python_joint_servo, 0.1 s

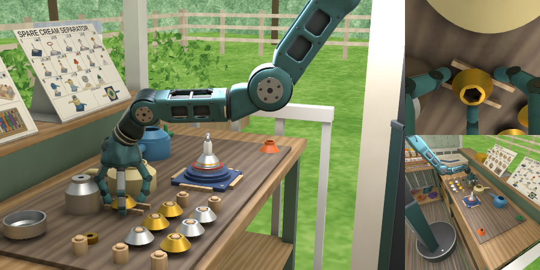R joints 15 25 62 -16 -49 -155, 559 -151 31, 0 0 -100, -83 55 0, 70, tips 0 -43 152, 37 22 152, -37 21 152. Torso joints 811. Base. Camera 546 991 491, -14 -96 -26, -99 15 0
arm.servo_j([0.259, 0.434, 1.082, -0.279, -0.863, -2.707])
arm.gripper.move(0.070)
arm.move_thumb(0.000, -0.043, 0.152)
arm.move_index(0.037, 0.022, 0.152)
arm.move_middle(-0.037, 0.021, 0.152)
torso.move(0.811)
base.move(0.000, 0.000, 0.000)

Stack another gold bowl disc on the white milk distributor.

arm.servo_j([0.259, 0.432, 1.086, -0.276, -0.864, -2.708])
arm.gripper.move(0.065)
arm.move_thumb(0.000, -0.038, 0.152)
arm.move_index(0.033, 0.020, 0.152)
arm.move_middle(-0.033, 0.019, 0.152)
